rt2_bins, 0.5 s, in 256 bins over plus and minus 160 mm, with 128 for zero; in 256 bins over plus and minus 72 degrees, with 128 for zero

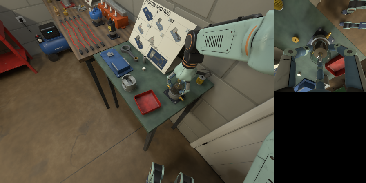R 459 157 82, 0 0 -100, -89 46 0, 49, tips 0 -31 147, 29 17 146, -29 16 146. Base. Camera 44 233 580, 52 18 -83, 33 -94 0

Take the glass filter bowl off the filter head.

0 128 130 187 128 128 128 193 128 128 127 128 128 128 128 128 128 128 128 128
